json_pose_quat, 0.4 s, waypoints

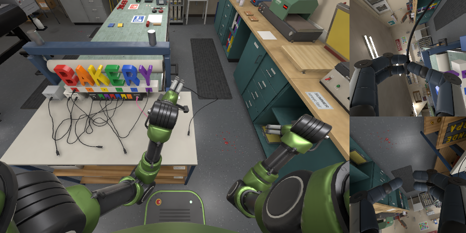R 423 -487 155, 49 11 -86, 11 98 19, 18, tips 0 -18 130, 12 17 130, -12 17 130. L 551 -14 354, 95 -31 -1, 11 36 -93, 2, tips 0 8 125, 12 -10 130, -12 -11 130. Base. Head 0 55. Camera 105 -2 740, 57 0 -82, 0 -100 0
{"right": {"position": [0.423, -0.487, 0.155], "rotation": [0.249, 0.076, 0.962, 0.079], "gripper": 0.018, "thumb": [0.000, -0.018, 0.130], "index": [0.012, 0.017, 0.130], "middle": [-0.012, 0.017, 0.130]}, "left": {"position": [0.551, -0.014, 0.354], "rotation": [0.514, -0.299, 0.645, -0.481], "gripper": 0.002, "thumb": [0.000, 0.008, 0.125], "index": [0.012, -0.010, 0.130], "middle": [-0.012, -0.011, 0.130]}, "base": [0.000, 0.000, 0.000], "head": [-0.001, 0.960]}

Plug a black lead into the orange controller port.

{"right": {"thumb": [0.000, -0.018, 0.129], "index": [0.012, 0.018, 0.130], "middle": [-0.012, 0.018, 0.130]}, "left": {"position": [0.555, 0.005, 0.402], "rotation": [0.562, -0.069, 0.774, -0.284], "gripper": 0.000, "thumb": [0.000, -0.008, 0.114], "index": [0.012, 0.005, 0.120], "middle": [-0.012, 0.006, 0.119]}}
